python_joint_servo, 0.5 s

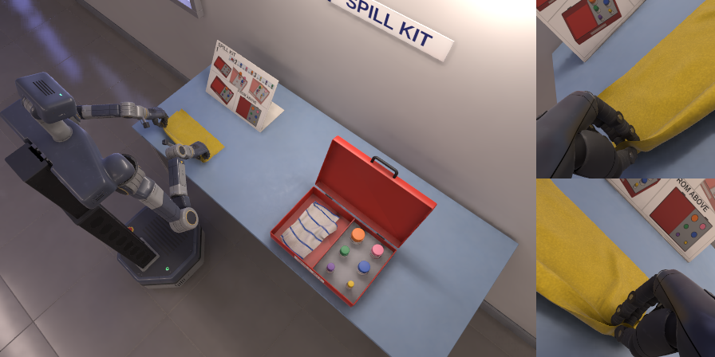R joints 66 33 -108 112 7 -72 45, 425 -112 850, 0 0 -100, 99 13 0, 0, tips 13 40 123, 24 51 125, 5 56 126, -13 54 122, -29 57 110. L joints 75 47 -113 113 18 -62 44, 428 175 851, 0 0 -100, -99 15 0, 0, tips 14 -40 123, 24 -52 125, 5 -55 125, -13 -55 122, -29 -56 110. Torso joints 621. Base. Camera 13 -1032 2393, 31 33 -89, 67 -74 -4
right.servo_j([1.155, 0.584, -1.876, 1.950, 0.115, -1.249, 0.782])
right.gripper.move(0.000)
right.move_thumb(0.013, 0.040, 0.123)
right.move_index(0.024, 0.051, 0.125)
right.move_middle(0.005, 0.056, 0.126)
right.move_ring(-0.013, 0.054, 0.122)
right.move_little(-0.029, 0.057, 0.110)
left.servo_j([1.317, 0.822, -1.965, 1.968, 0.312, -1.077, 0.760])
left.gripper.move(0.000)
left.move_thumb(0.014, -0.040, 0.123)
left.move_index(0.024, -0.052, 0.125)
left.move_middle(0.005, -0.055, 0.125)
left.move_ring(-0.013, -0.055, 0.122)
left.move_little(-0.029, -0.056, 0.110)
torso.move(0.621)
base.move(0.000, 0.000, 0.000)

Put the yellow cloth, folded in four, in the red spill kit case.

right.gripper.move(0.031)
right.move_thumb(0.015, 0.024, 0.124)
right.move_index(0.021, 0.070, 0.126)
right.move_middle(0.004, 0.070, 0.125)
right.move_ring(-0.013, 0.070, 0.122)
right.move_little(-0.027, 0.072, 0.109)
left.gripper.move(0.031)
left.move_thumb(0.015, -0.024, 0.124)
left.move_index(0.021, -0.069, 0.125)
left.move_middle(0.004, -0.070, 0.125)
left.move_ring(-0.012, -0.070, 0.121)
left.move_little(-0.028, -0.071, 0.109)
